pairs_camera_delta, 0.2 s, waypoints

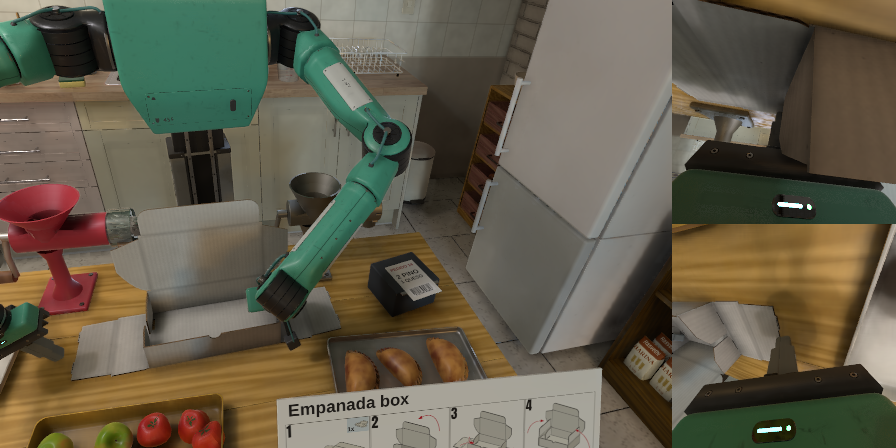R -518 238 795, 31 57 76, -88 48 0, 0. L -147 163 964, -25 18 95, -96 12 -27, 2. Base. Camera 717, 7 -82 -57

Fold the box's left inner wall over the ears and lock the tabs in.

R: position x=+1 y=+2 z=+0 rotation rx=+0.1 ry=+0.0 rz=+0.0 | L: position x=-1 y=+12 z=+10 rotation rx=-0.6 ry=-0.1 rz=-0.6 grip=-2 | base forward=+0 left=+0 turn_left=+0.0
